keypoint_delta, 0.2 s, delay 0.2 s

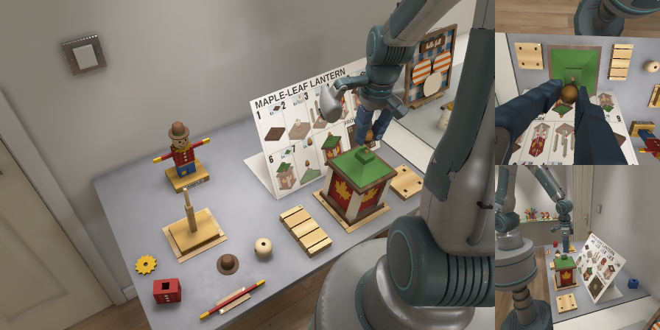R 277 608 658, 0 100 1, -96 0 -27, 27. Base. Camera 852, 0 73 68, 100 1 0

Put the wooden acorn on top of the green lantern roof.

R504518487495499498507499502 B500500500
